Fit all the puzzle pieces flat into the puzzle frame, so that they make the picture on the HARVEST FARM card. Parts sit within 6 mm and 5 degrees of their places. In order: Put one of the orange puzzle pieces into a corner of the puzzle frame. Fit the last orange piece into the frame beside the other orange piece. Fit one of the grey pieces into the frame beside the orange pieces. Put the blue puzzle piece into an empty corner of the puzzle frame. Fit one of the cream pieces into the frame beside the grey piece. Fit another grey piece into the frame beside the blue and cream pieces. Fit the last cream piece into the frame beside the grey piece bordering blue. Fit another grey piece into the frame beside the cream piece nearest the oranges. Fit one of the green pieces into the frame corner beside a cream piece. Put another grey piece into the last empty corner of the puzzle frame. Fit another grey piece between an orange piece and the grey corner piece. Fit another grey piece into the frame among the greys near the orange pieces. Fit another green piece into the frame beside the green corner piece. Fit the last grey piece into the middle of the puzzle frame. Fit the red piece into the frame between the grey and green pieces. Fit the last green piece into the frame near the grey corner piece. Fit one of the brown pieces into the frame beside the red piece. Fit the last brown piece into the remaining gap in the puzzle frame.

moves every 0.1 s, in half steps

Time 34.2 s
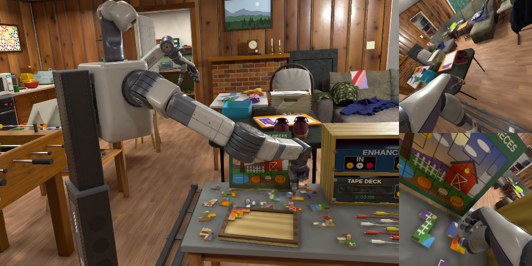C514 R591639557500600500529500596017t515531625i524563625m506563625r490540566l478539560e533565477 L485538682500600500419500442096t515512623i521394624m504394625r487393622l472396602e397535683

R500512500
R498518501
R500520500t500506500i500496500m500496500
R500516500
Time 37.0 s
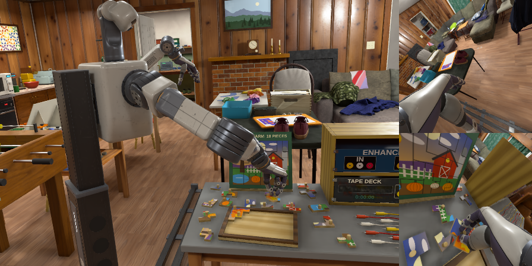C514 R565633536501600500591499541003t515539624i524556625m506557625r490542558l478541552e521555451 L485538682500600500419500442096t515512623i521394624m504394625r487393622l472396602e397535683

R459500467500536500500
R459500467500536500500
R457500468500538500500e493500495
R457500468499538498500e495502497
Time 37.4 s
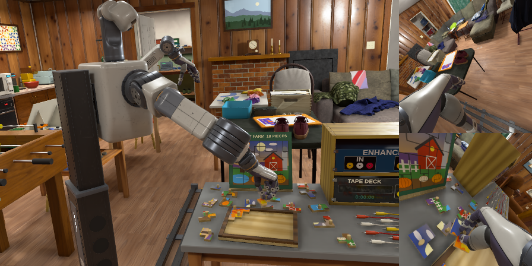C514 R557633530501600500598499518003t515539624i524556625m506557625r490542558l478541552e518555449 L485538682500600500419500442096t515512623i521394624m504394625r487393622l472396602e397535683

R460500468499538498500
R460502468500538500500
R457502468500536500500
R460500468500536500500
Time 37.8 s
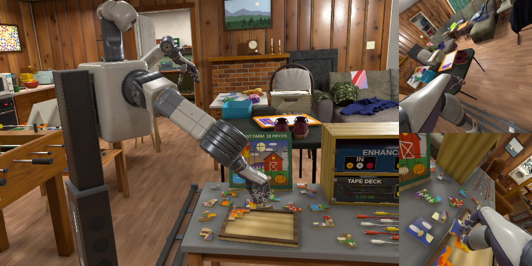C514 R547633522502600499599498488003t515539624i524556625m506557625r490542558l478541552e517556448 L485538682500600500419500442096t515512623i521394624m504394625r487393622l472396602e397535683

R467500473498534501500
R475502479498528501500
R484508487500518500500
R491516495500510500500
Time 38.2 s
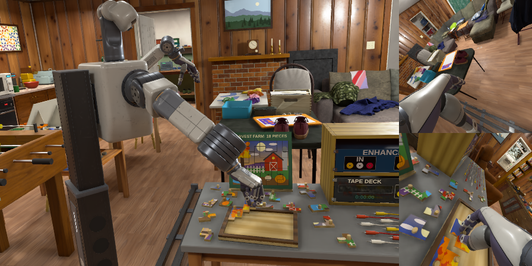C514 R543634519502600499595498470003t515539624i524556625m506557625r490542558l478541552e515559448 L485538682500600500419500442096t515512623i521394624m504394625r487393622l472396602e397535683

R496522498
R500522500
R500516500
R501510502
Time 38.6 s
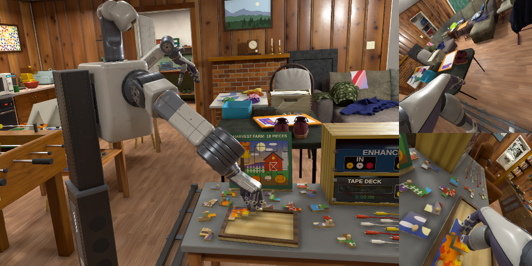C514 R542638518502600499595498469003t515539624i524556625m506557625r490542558l478541552e514561448 L485538682500600500419500442096t515512623i521394624m504394625r487393622l472396602e397535683

hold
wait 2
R500502500
R500504500500502497500
R500506500t499505498i499496499
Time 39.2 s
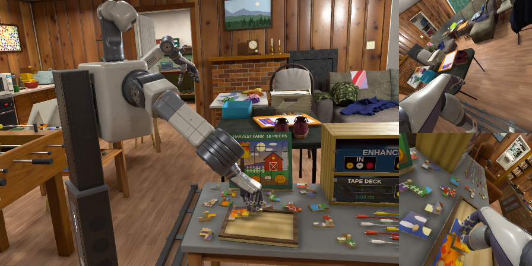C514 R542638519503600499595497469003t515539624i524556625m506557625r490542558l478541552e514562449 L485538682500600500419500442096t515512623i521394624m504394625r487393622l472396602e397535683

R500508500
R500510500
R498510501
R498508504
